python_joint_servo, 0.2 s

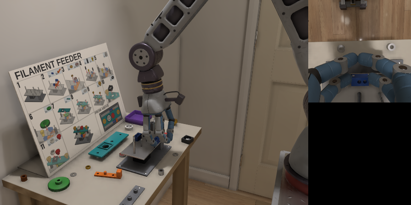R joints -8 23 118 2 50 -84, 709 64 70, -20 0 -98, 0 100 0, 0, tips 18 -9 143, 18 5 142, -18 19 146, -18 -19 146. Torso joints 383. Base. Camera 396 762 495, 41 -83 -37, -90 -44 -1
arm.servo_j([-0.135, 0.409, 2.061, 0.038, 0.867, -1.460])
arm.gripper.move(0.000)
arm.move_thumb(0.018, -0.009, 0.143)
arm.move_index(0.018, 0.005, 0.142)
arm.move_middle(-0.018, 0.019, 0.146)
arm.move_ring(-0.018, -0.019, 0.146)
torso.move(0.383)
base.move(0.000, 0.000, 0.000)

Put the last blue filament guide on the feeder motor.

arm.gripper.move(0.007)
arm.move_thumb(0.018, -0.016, 0.145)
arm.move_index(0.018, 0.013, 0.144)
arm.move_middle(-0.018, 0.013, 0.144)
arm.move_ring(-0.018, -0.013, 0.143)
